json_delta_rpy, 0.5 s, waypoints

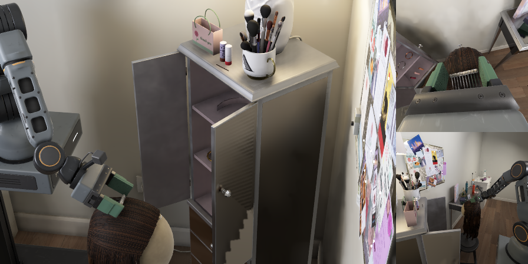R 454 -330 118, 86 -5 -51, -6 -100 -1, 64. Camera 822 -1440 1127, -13 80 -58, 99 15 -2

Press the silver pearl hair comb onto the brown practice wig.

{"arm": {"position": {"x": -0.2, "y": 0.7, "z": -0.5}, "rotation": {"roll": 0.0, "pitch": 0.2, "yaw": -0.1}, "grip": 0.89}}
